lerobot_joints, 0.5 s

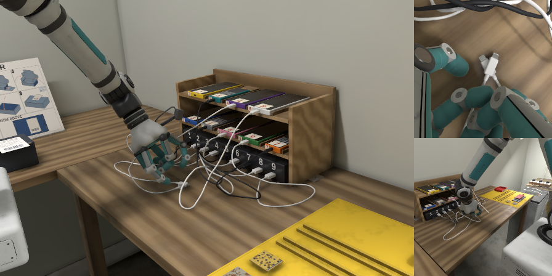R joints -25 18 124 131 -43 56, 525 72 30, 31 -42 -85, -95 -17 -25, 43, tips 0 -38 137, -21 7 90, 22 30 146, 14 0 115, 10 -10 116. Torso joints 549. Base. Camera 165 -794 459, 45 83 -34, 86 -50 -7
{"j1.pos": -24.6, "j2.pos": 17.6, "j3.pos": 124.0, "j4.pos": 131.3, "j5.pos": -42.9, "j6.pos": 55.9, "grip.pos": 27, "thumb_x.pos": 0.0, "thumb_y.pos": -37.6, "thumb_z.pos": 137.4, "index_x.pos": -20.8, "index_y.pos": 6.6, "index_z.pos": 90.2, "middle_x.pos": 21.7, "middle_y.pos": 30.1, "middle_z.pos": 146.2, "ring_x.pos": 14.1, "ring_y.pos": 0.2, "ring_z.pos": 115.0, "little_x.pos": 9.8, "little_y.pos": -9.9, "little_z.pos": 115.7, "t1.pos": 548.5, "forward.pos": 0.0, "left.pos": 0.0, "turn_left.pos": 0.0}

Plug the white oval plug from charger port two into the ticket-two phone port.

{"j1.pos": -24.5, "j2.pos": 17.6, "j3.pos": 124.0, "j4.pos": 131.4, "j5.pos": -42.8, "j6.pos": 55.6, "grip.pos": 16, "thumb_x.pos": 0.0, "thumb_y.pos": -14.4, "thumb_z.pos": 134.4, "index_x.pos": -20.1, "index_y.pos": 6.5, "index_z.pos": 92.7, "middle_x.pos": 14.7, "middle_y.pos": 19.7, "middle_z.pos": 147.4, "ring_x.pos": 11.1, "ring_y.pos": -14.7, "ring_z.pos": 98.9, "little_x.pos": 15.9, "little_y.pos": 4.1, "little_z.pos": 100.0, "t1.pos": 548.5, "forward.pos": 0.0, "left.pos": 0.0, "turn_left.pos": 0.0}
